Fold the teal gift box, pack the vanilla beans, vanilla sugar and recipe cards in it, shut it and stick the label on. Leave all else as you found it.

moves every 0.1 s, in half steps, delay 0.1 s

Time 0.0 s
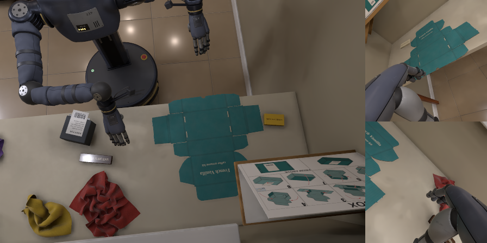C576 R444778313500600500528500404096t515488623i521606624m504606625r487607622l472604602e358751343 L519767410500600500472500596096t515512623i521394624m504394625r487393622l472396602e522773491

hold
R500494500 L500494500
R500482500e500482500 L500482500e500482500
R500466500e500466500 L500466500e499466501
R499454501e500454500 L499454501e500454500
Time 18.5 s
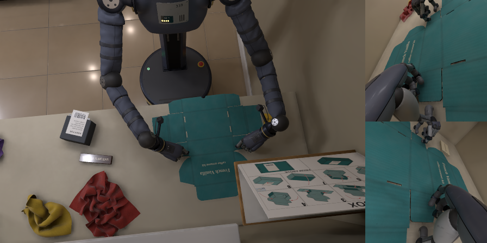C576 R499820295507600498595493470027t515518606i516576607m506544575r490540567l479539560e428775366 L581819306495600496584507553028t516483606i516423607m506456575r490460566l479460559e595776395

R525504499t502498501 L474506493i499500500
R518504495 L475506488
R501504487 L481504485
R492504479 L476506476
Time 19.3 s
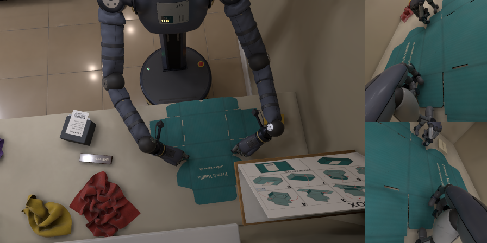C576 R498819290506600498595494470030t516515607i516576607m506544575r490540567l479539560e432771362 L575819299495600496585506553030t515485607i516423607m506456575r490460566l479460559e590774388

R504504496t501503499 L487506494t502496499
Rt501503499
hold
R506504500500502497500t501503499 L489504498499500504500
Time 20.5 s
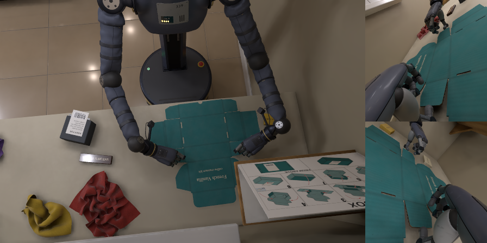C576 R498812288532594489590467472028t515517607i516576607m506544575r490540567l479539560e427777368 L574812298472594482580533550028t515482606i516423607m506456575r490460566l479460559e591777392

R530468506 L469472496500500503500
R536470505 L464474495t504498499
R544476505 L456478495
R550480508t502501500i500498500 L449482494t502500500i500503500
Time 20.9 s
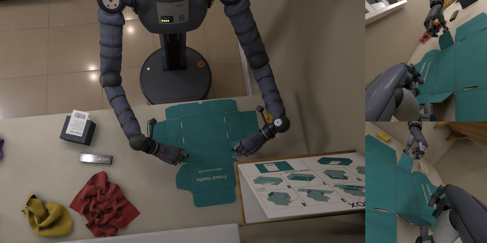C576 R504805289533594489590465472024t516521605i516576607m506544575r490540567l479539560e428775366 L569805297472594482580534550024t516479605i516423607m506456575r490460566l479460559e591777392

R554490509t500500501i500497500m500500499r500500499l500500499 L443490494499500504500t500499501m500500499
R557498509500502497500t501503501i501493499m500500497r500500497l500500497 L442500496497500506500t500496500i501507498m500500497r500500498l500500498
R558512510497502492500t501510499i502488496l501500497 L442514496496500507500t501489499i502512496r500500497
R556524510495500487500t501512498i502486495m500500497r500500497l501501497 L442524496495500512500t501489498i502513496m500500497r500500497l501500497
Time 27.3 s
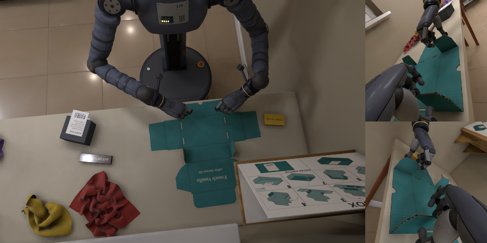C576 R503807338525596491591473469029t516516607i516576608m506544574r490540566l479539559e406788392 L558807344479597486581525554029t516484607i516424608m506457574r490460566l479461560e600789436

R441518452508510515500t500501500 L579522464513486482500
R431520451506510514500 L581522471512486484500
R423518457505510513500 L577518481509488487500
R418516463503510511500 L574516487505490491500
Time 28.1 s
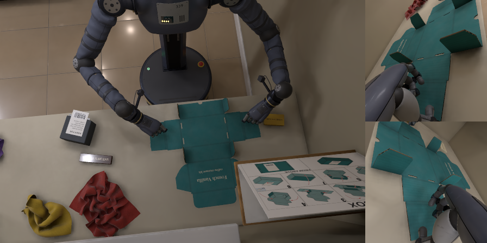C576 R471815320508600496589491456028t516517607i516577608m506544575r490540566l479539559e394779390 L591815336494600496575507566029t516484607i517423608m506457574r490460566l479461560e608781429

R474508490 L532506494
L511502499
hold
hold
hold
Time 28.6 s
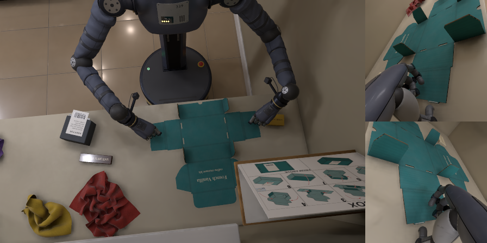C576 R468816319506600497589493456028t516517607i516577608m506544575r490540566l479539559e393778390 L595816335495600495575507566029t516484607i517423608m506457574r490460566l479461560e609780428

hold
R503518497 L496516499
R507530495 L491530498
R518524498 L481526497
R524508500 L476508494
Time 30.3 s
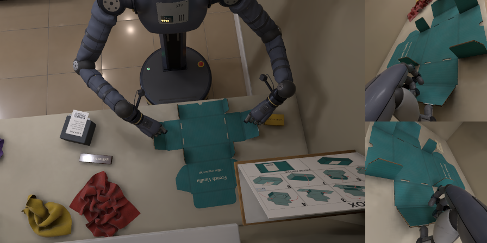C576 R477804319506600496589493456025t517520605i516577608m506544575r490540566l479539559e398777383 L586804334496600495575507565025t516480605i516423608m506457574r490460566l479461560e609779424

R541506505t504498500 L459508495t504501500
R543516507499502499500t502496501 L456518495499498501500t502503501
R547522508495500490500t501494502 L450522495493500510500t501505502
R549526509491500481500t500493502 L449528494487500518500t501506502
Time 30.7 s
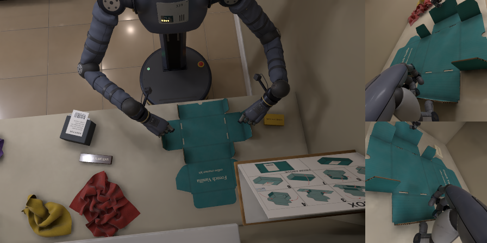C576 R486802320508600495589491455022t519523604i516577608m506544575r490540566l479539559e403779381 L578802333494600494575508566021t519476603i516423608m506457574r490460566l479461560e606781423

R547530508489500476500t500491503 L453530495483500522500t500509503
R544522505488500475500t499491502 L457522493481500523500t498508502
R536506505488500475500t498495500 L464506497482500519500t498505501
R522506506491502481500 L476504500487500515500t498503500
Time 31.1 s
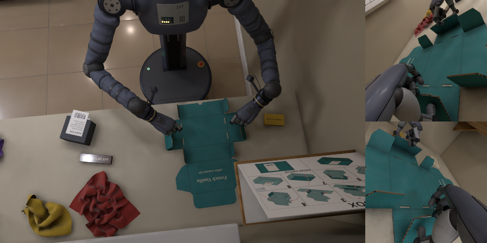C576 R496806321524596488587473457030t518515607i516577608m506544575r490540566l479539559e405785388 L568806331480596482572527563029t519484607i516423608m506457574r490460566l479461560e600788429

R492498500495502493500t499499499 L506496503495498506500t499501500
R464488495500500503500t499500499 L536488503501498499500t499500499e510492504
R447492492 L554492506t499499499
R442500493t499501499 L558500507
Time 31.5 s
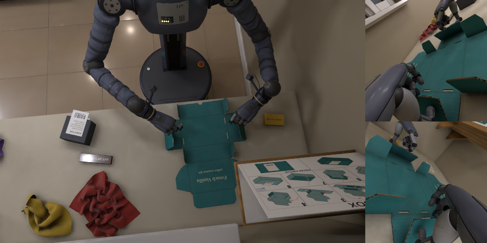C576 R493805321528595486585469458031t516515607i516577608m506544575r490540566l479539559e401784390 L571805331477595479571531563030t517485607i516423608m506457574r490460566l479461560e601787430

R443510494498500496500 L557510509497500503500t499499499
R446514494497500494500t500501499e467494530 L554514506496500504500
R444502493498500496500 L554502506497500503500t500499500
R446482494t500501500 L554480506
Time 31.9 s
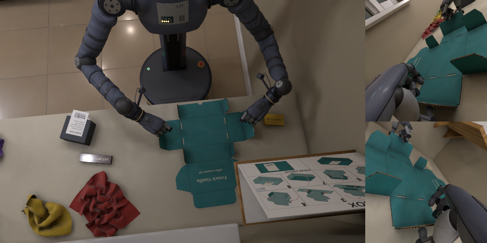C576 R481807320530594485584466458029t516516607i516577608m506544575r490540566l479539559e393781395 L583807333475594477570534562029t516484607i516423608m506457574r490460566l479461560e604786432

R462448495503500506500 L540448504505500494500
R479428497508500512500 L521428503509500490500
R491446498506500511500 L507446501508500491500
R497480500
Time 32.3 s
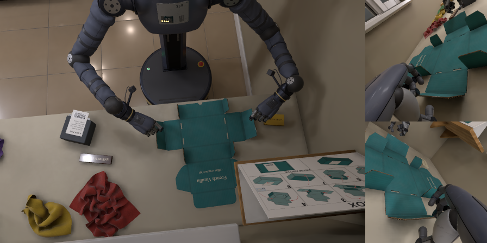C576 R473795319526596487586471457028t516517607i516577608m506544575r490540566l479539559e389775390 L590796334479596481572528564028t516483607i516423608m506457574r490460566l479461560e610779430

hold
L500500500
hold
Lt501501503i500497505m500500504
Lt502509512i501488514m499498521
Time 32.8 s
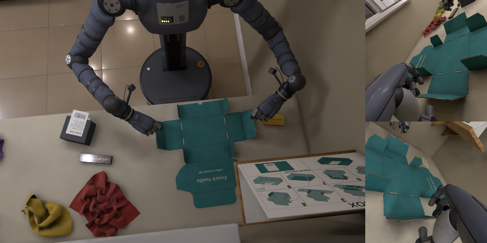C576 R473795319524596488586473457028t516517607i516577608m506544575r490540566l479539559e389775390 L590795334480596482572527564028t516483607i516423608m506457574r490460566l479461560e610779430

Lt501519516i503478516m498477541
Lt497525512i505477510m500445544
Lt499519505i505488504m501446529
Lt499511500i505497501m502463510
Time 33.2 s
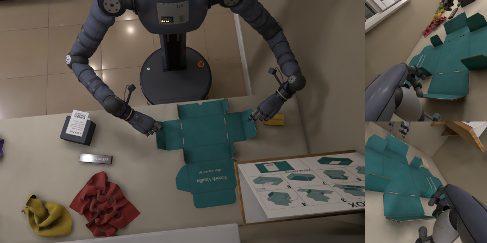C576 R473795319525596488586473457028t516517607i516577608m506544575r490540566l479539559e389775390 L590795334480596482572527564081t516506624i519397625m505422623r490460566l479461560e610779430

Lt500504499i503498500m501482500
hold
hold
Rt501498504i500503506m500500504r500500501
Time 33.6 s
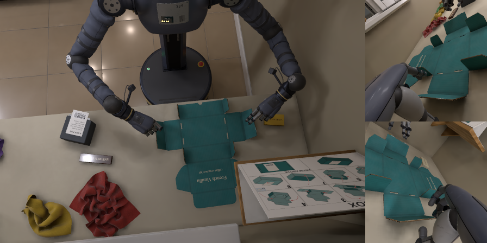C576 R473795319525596488586473457028t516517607i516577608m506544575r490540566l479539559e389775390 L590795334480596482572527564096t515512623i523396625m506394625r490460566l479461560e610779430

Rt502491512i500512514m499503520r500499514l500499504
Rt501481516i502522516m498525542r499511540l501501526
Rt497476512i504524509m498548544r497546553l497523546
Rt499481504i505514502m499557528r498562540l492558540
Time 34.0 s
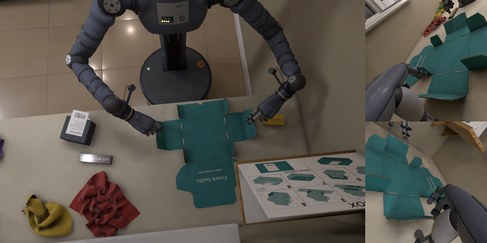C576 R473795319525596488586473457057t517503622i517596624m505555608r489542594l480537576e389775390 L590795334480596482572527564096t515512623i523396625m506394625r490460566l479461560e610779430

R500500500t499489500m500540509l491560518
Rt500496499i502501500m500520500r500526501l496537499
Rr500512498l501512495
Rm500502500l501508496
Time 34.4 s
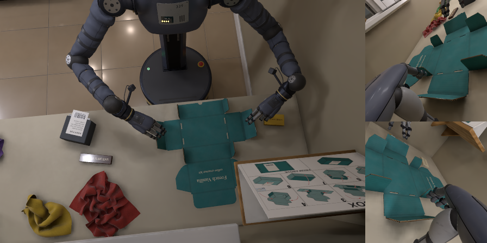C576 R473795319525596488586473457096t515488623i521606624m504605625r487602623l471598606e389775390 L590795334480596482572527564096t515512623i523396625m506394625r490460566l479461560e610779430

R508500500500504500500t500511501i500489501m500492500r500495499l501494502 L494498503497502497500t500488502i501506501m500507500
R525500499503512503500t500517501i500488501m500487500r500489500l500488504 L481496512491506492500t500483502i501512501m500512500
R545500498506520505500t500515501i500487500m500488500r500488500l500489504 L466496523485510487500t500485501m500512500
R562502497507526507500t500513500i500489500m500488500r500488500l500488501 L451498533481514480500t500489500m500512500
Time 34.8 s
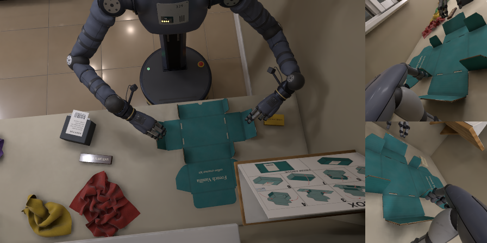C576 R477795318523597488584474452080t515501624i521595625m504596625r487597622l473587610e393777388 L587794335483596478575527561080t515499625i524406627m506402625r490460566l479461560e610780433

R574506500509530508500t500514500i500488500m500488500r500488500 L442498539476518476500t500490500i500506499m500512500
R576510499509532511500t500514500i500487500m500488500r500488500 L438500541475520474500t500487500i500509499m500512500
R576514499508532510500t500505500i500489500m500488500r500488500l499501499 L439504540476518476500t500488500i500509500m500512500
R576518497509532508500t500502500i500495500m500495500r500495500l499498500 L442508539476518476500t500490500i500511500m500512500e482514543
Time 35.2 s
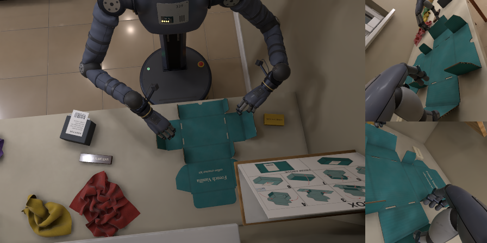C576 R492797318514599491572484433049t515516624i521580625m504582625r487583622l473579610e409783381 L576794343497593463586521546055t515486625i524415625m506417625r490460566l479461560e608782443

R576522497509530508500t500502500i500496500m500495500r500495500l500498500 L445508536476518476500t500491500i500512500m500512500e479514543
R578522495508528510500t500499500i500499500m499500500r500497500 L448512536476518476500t500498500i500512500m500505500
R579524494506528508500t500506499i500495499m500497499 L451516533476518476500t500497500i500506500m500505500
R579526494507528507500t500501500i500499500m500498500 L456518530475518474500t500498499m500502499
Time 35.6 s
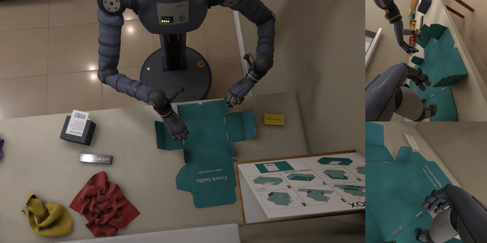C576 R508801318506600495556492418044t515517624i521575625m504577625r487576622l473577610e429786377 L565796350508585447594511531034t515477625i524429626m506429625r490460566l479461560e604784452

R576528491507526507500t500507499i500496500 L463520529476518476500t500488497i499504498m500507498r500500499l500500499
R570528491505524507500t500499501i500502501 L469524525479516478500t500497499i500503499m500501499r501500500l500501500
R555532493503518506500t500499500 L477520519484514482500t500492498i499506499m500504499r500500499l500500498
R528540496 L488510510t500505501i500499501m500498501r500500501l500500501
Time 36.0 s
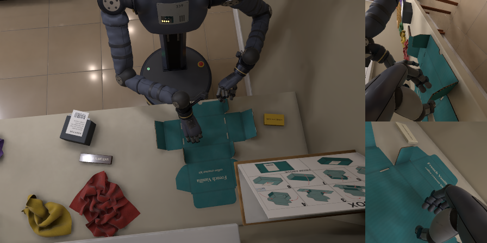C576 R524808316501600499540499408038t515521624i521573626m504575625r487575622l473577609e447785376 L557800355514573433598498519022t515470623i524433625m506433624r490460565l479461559e601784461

R507544498 L497502503497502497500
R499540499
R499526501
R497518503i500501500 L500500500l501500500
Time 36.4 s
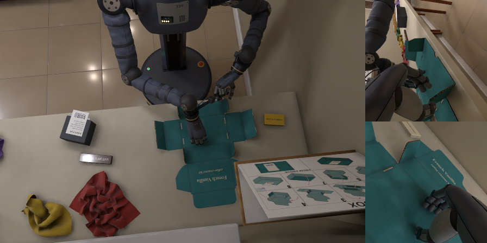C576 R526815315500600499538499408040t515519624i521573626m504575625r487575622l473577609e448786378 L556801356515571431599496517027t515474624i523432625m506432625r490460566l478461560e601784462

hold
Rt500499501
hold
hold
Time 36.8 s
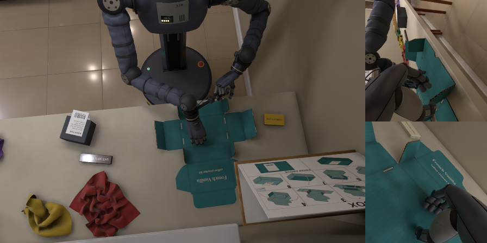C576 R526815316500600499538499408040t515520624i521574625m504575625r487575622l473577609e448786377 L556801356515571431599496517028t515475624i523432625m506432625r490460566l479461560e601784462

R499518501501500501500
Ri501501500 L501502496
hold
hold
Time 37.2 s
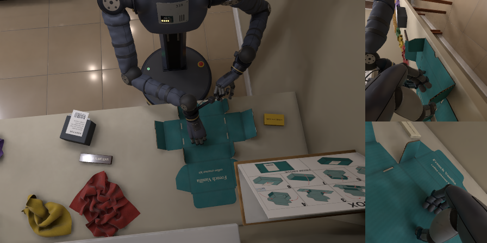C576 R526815316500600500538500408040t515520624i521574625m504575625r487575622l473577609e448786377 L556801356515571431599496517028t515475624i523432625m506432625r490460566l479461560e601784461

L500500497
Rt501499501
Lt500499500i500502500m500502500
Ri500501500 L499512486t500496500i500505500m500504500
Rt501498501 L499526472
Ri499500500 L500534465t500496500i500505500m500504500e485520478
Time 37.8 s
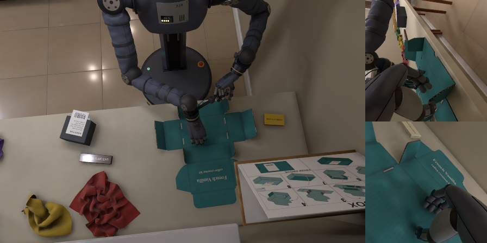C576 R526815316500600500538500408040t514520625i522575625m504575625r487575622l473577609e448786377 L556803353515571431599496517022t515472624i523436625m506435625r490460566l479461560e600785459

Rt502498500 L501532469t500497500i500505500m500504500
Rt502498500i500499500 L502522480t500497500i500505500m500504500
L500508492t500497500i500505500m500504500
Lt499497500i500505500m500504500
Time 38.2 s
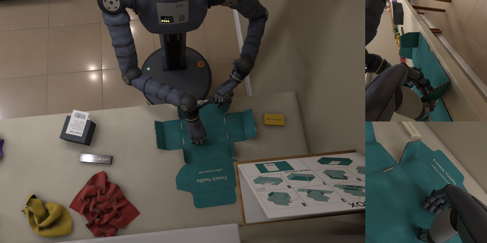C576 R526815315500600500538500408040t514519624i521575625m504574625r487575622l473577609e448786377 L556808349515571431599496517013t516469624i523441626m506440625r490460566l479461560e598788456

Lt499497500i500506500m500504500
L501498493510500501500t500496500i500506500m500504500
L502494486521500503500t500496500i500505499m500504500
Ri500499500 L503490479531500504500t500496500m500504500
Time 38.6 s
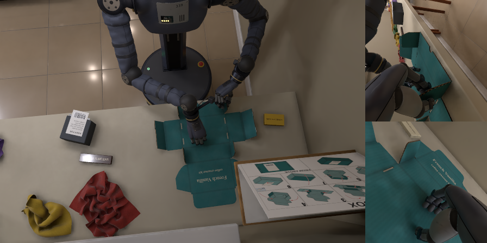C576 R526815316500600500538500408040t515519624i521575625m504574625r487575622l473577609e448786377 L556807348514575436599496516004t515465624i524448626m506445625r490460566l479461560e600788451

Rt502498501 L503490476538500505500t500501500i500501500m500505500
L505488474538498505500t501491497i499505498m500503498r500500499l500500499e509496408
L505490474538498505500t502479491i497512495m499508495r500500497l500500497e500496411
Rt503498500i500499500 L502492474538500505500t503468485i495517492m499512492
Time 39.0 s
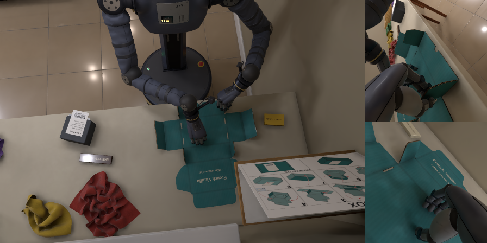C576 R526815316500600500538500408040t515520625i521574625m504574625r487575622l473577609e448786377 L557806344511591459599495516000t516462624i524449625m506449624r490460565l479461559e602787433

L503492473538500505500t503469485i495517492r500500497l501500497
L504494471538500505500m500513493r500500497l501499497
L504494471538500505500
R494518503t501496501 L502498472531500504500i496517492r500500497l500500498
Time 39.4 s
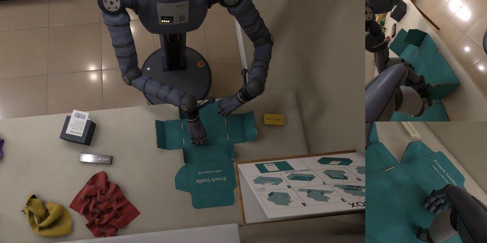C576 R526815315501600499538499408039t517521624i521576625m504574625r487575622l473577609e448786377 L558805340507599487599495514000t515461623i522450625m505449624r490460561l479460555e601784416

L500500470521500503500r500500497l500500498
Rt499494501i500497500 L500504473511500502500
R496518504 L502508474506500500500r500499498l500499498
Rt498492501 L503514473503500500500
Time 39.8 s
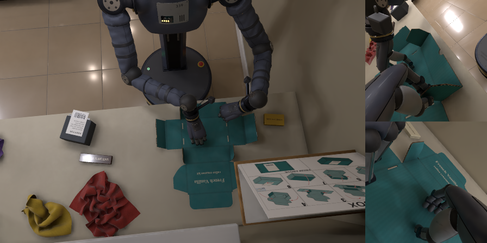C576 R526815315501600499538499408037t517522624i521575626m504574625r487575622l473577609e448786377 L558805336506600498599495513000t515462623i523451625m505448624r490460558l479460553e598782407

L503518470503500500500
Rt497491501 L503524473504498501500t503470485m500514491r500499499l500499499
Rt497490501i500497499 L505530474
L505532477503500500500
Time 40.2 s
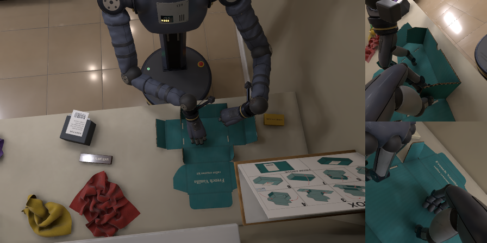C576 R526815316501600499538499408037t517522624i521574625m504574625r487575622l473577609e448786377 L558807332505600501599495513000t515461623i523451625m504447625r490459557l478459552e597781403

Rt497489501 L505534480m501516490r499499499
Rt497488501i500501500 L502538489
Rt496488501 L503540497
Rt496488501i500502500 L503540503
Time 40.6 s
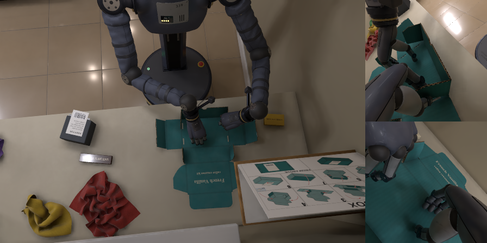C576 R526815315501600500538499408037t517522624i521573625m504574625r487575622l473577609e448786377 L558810329505600501599495513000t512461623i523451625m504447625r490458557l478458551e595781401

Rt495487501 L503538506501500499500
R496518502 L502534507t507470485i496515492m501515491r500499499
Rt495487501i500500501 L503528508
hold
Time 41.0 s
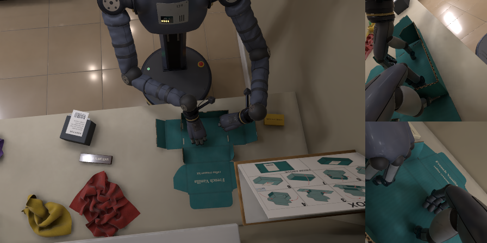C576 R526815315501600500538500408039t516521624i521574625m504574625r487575622l473577609e449786377 L558813328505600502599495513000t510460623i522451625m503447625r490457556l478458551e595781402

Rt494487501
L505524507501500499500
L501520501506500500500
L500514494510500501500
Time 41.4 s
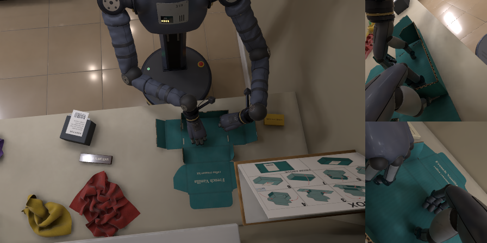C576 R526814315501600500538499408040t515519625i521574626m504574625r487575622l473577609e449786377 L558813328504600503599495513000t510460623i522451625m502447625r490457556l478458551e595781401

L498514493514500499500
Rt496489500 L498516493516500501500
L498516493516500501500
L498516493514500499500
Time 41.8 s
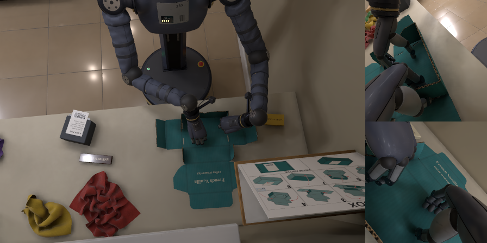C576 R526814315501600500538500408041t514518625i521574626m504574625r487575622l473577609e449786377 L558813328503599515599495513000t511460623i522451625m502447625r490457556l478458551e592779396

R492520503t497490499 L498514496508500500500
L498512496503500500500
Rt497491500
R493518502t500494500 L499510499
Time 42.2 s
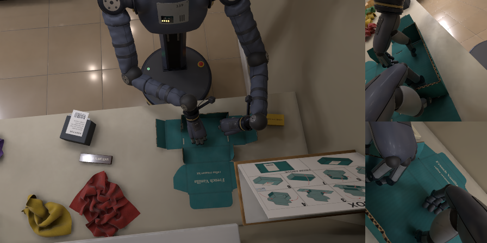C576 R526815316501600499538499408047t512513624i521575626m504574625r487575622l473577609e448787377 L558814328503598519599494512000t511461623i522451625m502447625r490457556l478458551e591778394

Rt502510500i499495499m500498500 L499510499500500500500
R494518500t503519497i499490498m500496499
R489498501501510501500t503517498i499492498m500497499
R481466497500522500500t502507499i500503500m500503500r500503500l500503500
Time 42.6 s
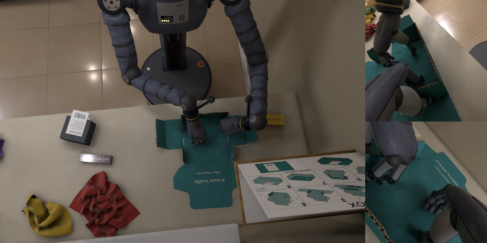C576 R525814316500600501536501407030t515524623i520567624m504571624r487575622l473577609e448787378 L558814328503598519599494512000t510461623i522451625m502447625r490457556l478458551e591778393

R489428503500526500500t500490501i500513501m500509501r500506500l500506500e511486485 L501512499
R498404520501526501500t500484502i501514502m500510501r500507500l500507500e514468464
R502412537504524501500t500489501e511462461 L501510501
R502436548506524503500i500503500r500502500e507466469
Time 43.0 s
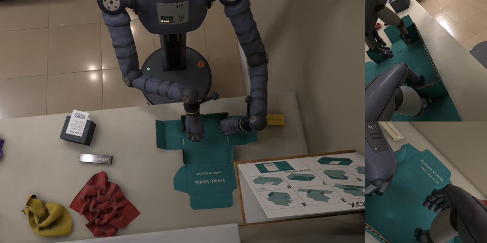C576 R523798320500600501517501402053t515513624i521581626m504581625r487582622l473585610e451782372 L558814327503598519599494512000t511460623i522451625m502447625r490457556l478458551e591778393

R502476551504520501500e499480480
R502514548501514501500e493500496
R499550531
R501574511501502501500
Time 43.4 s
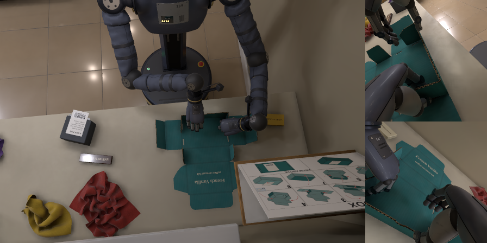C576 R524799329500600502507502400054t515512624i521581625m504582625r487582622l473585610e449781371 L558814327503598519599494512000t511460623i522451625m502447625r490457556l478458551e591778393

R501580501503500500500
R500572500503500500500
R499554499506500500500
R500536497508500500500 Lt507471486i497514493
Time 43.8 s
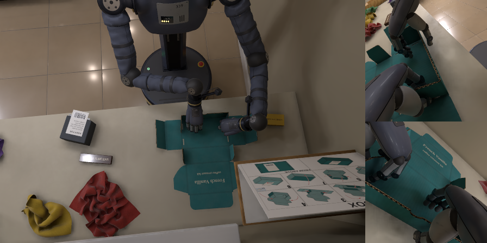C576 R524813330500600505506505400054t515512624i521581625m504582625r487582622l473585610e448786376 L558814327503598519599494512000t511460623i522451625m502447625r490457556l478458551e591778393

R501520496511500499500 L500508500t503486495i499507497m502507496
R501514499514500502500 L500508500t500501500i500499500m500500501
R501514499514500502500i501502500 L501506499t500502500i500498500m499499500
R500514500i501502501 L501502499t500503500i500497500m499497500
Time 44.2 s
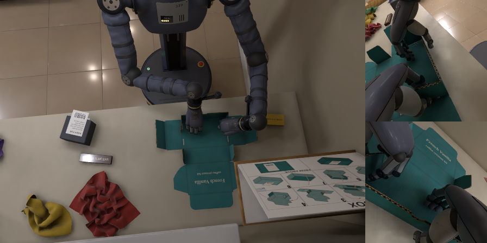C576 R524814329500599511506511401054t515511624i520580625m504581625r487582622l473585610e449785375 L558814327503598519599494512000t510463623i523449625m502446626r490457556l478458551e591778393

Rm501502501 L501488490t501503500i500496500m499496499
Ri501503501 L502470474t502508500i500488500m500491499r500501502l500501502
Rm501502501 L504462460497502500500t503510501i500486501m501490500r500501504l501503503
Ri502503501m500502501 L506464454493504499500t503507501i501488501r500503505l501502505
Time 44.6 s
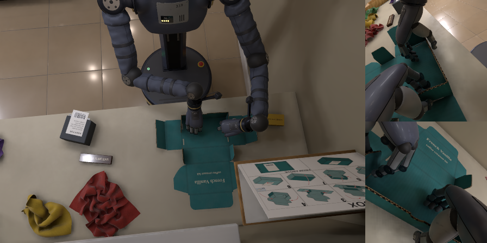C576 R524814329500599511506511401055t515511624i520581625m504581625r487582622l473585610e449785375 L558808323504598518599494512017t512470623i523439625m502437625r490458558l478460553e590775389

L508474453484508499500t503503501m503496501r500501506l500501503
L512484451479512500500m503498500r500500504l500500502
Ri502504500m500503500 L516490447476516500500m503499500r500500504l500500502
Rt500501500 L516490447474516498500t501500500r500500502
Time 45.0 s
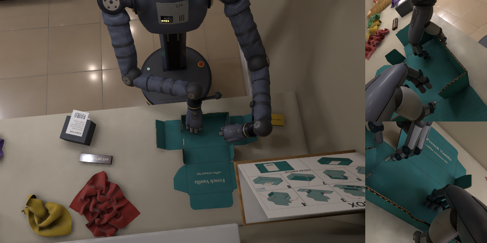C576 R524814329500599511506511401055t515511624i521581626m504581625r487582622l473585610e449785375 L561803312505600504600495504025t514473624i524433626m505433625r490459564l478461557e589770383

Ri502504500 L512492460480512498500r500500502l501500502
L505498480l501500502
Rt500502501i502504501 L501502493497500500500r500500501
hold
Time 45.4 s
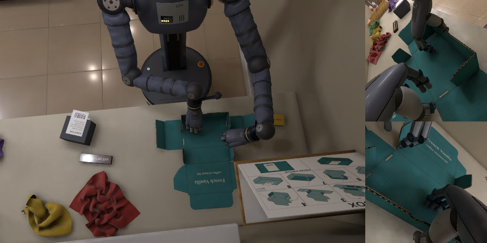C576 R524814329500599511506511401055t515511624i521581625m504582625r487582622l473585610e449785375 L562802307506600495600494499025t515473624i524433626m506433625r490459566l479461559e589768381

Ri502505501m500502501
L503504497
L504506493t500496500i500505500m500504500
Rt500502500i502505500m499501501 L506516470i500506500m500505500
